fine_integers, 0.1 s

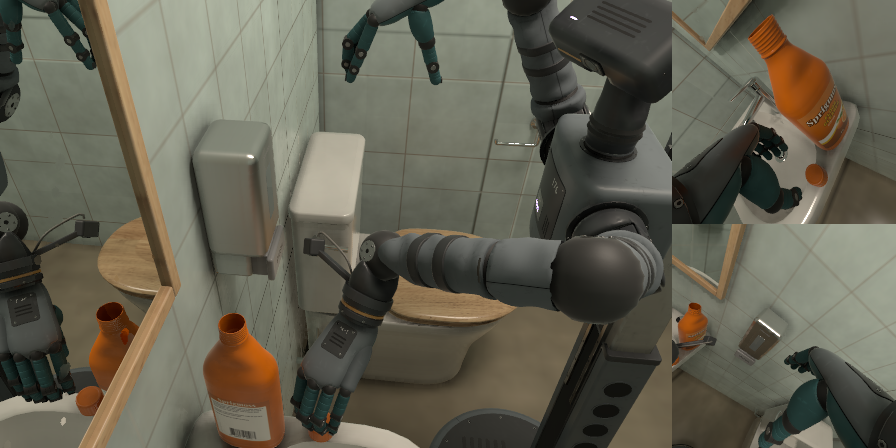R 382 32 1372, 0 0 -100, 100 0 0, 96, tips 15 -12 123, 21 106 124, 4 106 125, -13 107 122, -28 104 102. L 441 329 1034, 0 1 -100, -51 -86 -1, 55, tips 15 -12 124, 21 -82 125, 4 -82 125, -12 -83 122, -27 -84 109. Camera 373 754 1696, 9 -77 -64, -99 -12 0
38191,3171,137153,-22228,-22201,39,9600,1492,-1201,12307,2112,10563,12425,394,10631,12533,-1256,10666,12163,-2816,10434,10224,44078,32891,103412,-30208,8372,80,5498,1523,-1166,12426,2096,-8177,12527,414,-8152,12533,-1242,-8285,12162,-2733,-8426,10914

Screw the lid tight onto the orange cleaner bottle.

38187,3280,137154,-22214,-22207,28,9600,1492,-1200,12307,2113,10562,12425,393,10631,12533,-1256,10666,12164,-2816,10434,10224,45142,32207,100613,-30640,7068,50,5469,1518,-1116,12454,2093,-8109,12555,411,-8146,12537,-1245,-8267,12160,-2713,-8422,10909
